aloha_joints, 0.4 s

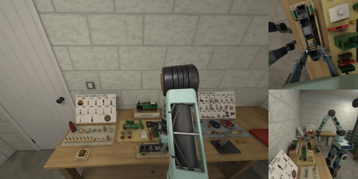R joints -2 33 -17 128 27 21 52, 394 -86 59, 2 0 -100, 100 0 2, 48. Torso joints 452. Base. Camera 11 132 759, 88 -3 -48, -3 -100 0
[-0.028, 0.583, -0.294, 2.238, 0.474, 0.363, 0.903, 0.35, 0.452, 0.000, 0.000, 0.000]

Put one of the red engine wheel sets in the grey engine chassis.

[-0.009, 0.607, -0.271, 2.236, 0.490, 0.337, 0.888, 0.28, 0.452, 0.000, 0.000, 0.000]
